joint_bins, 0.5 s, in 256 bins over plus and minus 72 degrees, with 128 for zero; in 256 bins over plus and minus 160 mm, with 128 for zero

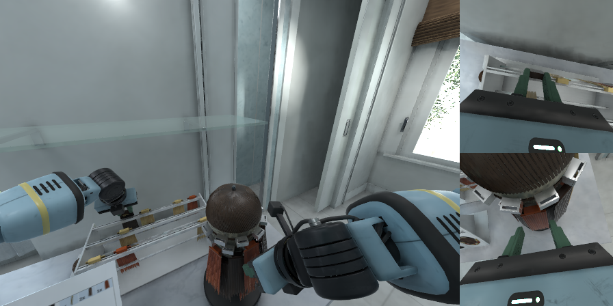R joints 135 42 -103 136 61 -68 76, 454 -92 236, 53 26 -80, 45 -89 0, 52. L joints 120 40 -97 68 67 -67 -122, 723 364 181, 47 20 -86, 40 -92 0, 27. Torso joints 392. Base. Camera 213 -7 597, 94 -7 -34, -7 -100 0

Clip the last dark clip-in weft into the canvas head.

138 133 136 123 163 137 85 126 138 146 128 165 108 131 138 34 129 128 128 128
